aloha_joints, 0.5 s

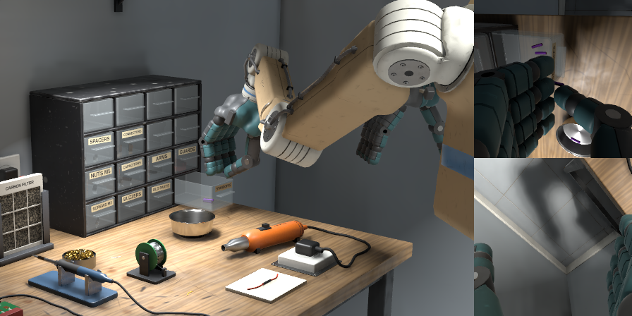R joints 68 -7 54 7 -115 -64, 644 2 170, 0 0 -100, 0 100 0, 156, tips 0 -96 181, 43 93 184, 14 93 184, -14 93 184, -43 93 184. L joints 50 24 64 5 -97 47, 721 408 123, 27 29 -92, -63 -67 -39, 0, tips 0 15 180, 43 -9 184, 14 -9 184, -14 -9 184, -43 -9 184. Torso joints 474. Camera -1039 670 556, 96 -16 -23, -16 -99 2
[0.877, 0.420, 1.115, 0.089, -1.690, 0.815, 0.00, 0.000, 0.015, 0.180, 0.043, -0.009, 0.184, 0.014, -0.009, 0.184, -0.014, -0.009, 0.184, -0.043, -0.009, 0.184, 1.186, -0.117, 0.942, 0.124, -2.009, -1.125, 1.00, 0.000, -0.096, 0.181, 0.043, 0.093, 0.184, 0.014, 0.093, 0.184, -0.014, 0.093, 0.184, -0.043, 0.093, 0.184, 0.474]

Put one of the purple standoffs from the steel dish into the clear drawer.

[1.020, 0.438, 0.728, 0.076, -1.399, 0.732, 0.00, 0.000, 0.004, 0.176, 0.043, -0.004, 0.182, 0.014, -0.004, 0.182, -0.014, -0.004, 0.182, -0.043, -0.004, 0.182, 1.185, -0.117, 0.945, 0.124, -2.012, -1.125, 1.00, 0.000, -0.096, 0.181, 0.043, 0.093, 0.184, 0.014, 0.093, 0.184, -0.014, 0.093, 0.184, -0.043, 0.093, 0.184, 0.474]
